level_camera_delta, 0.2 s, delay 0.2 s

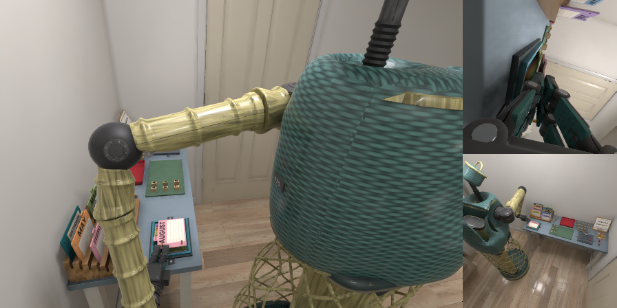R -193 755 578, -5 7 100, -2 -100 7, 3. Base. Camera 1596, 4 50 87, 100 -8 0

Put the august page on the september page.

R500501500500500500515 B500500500
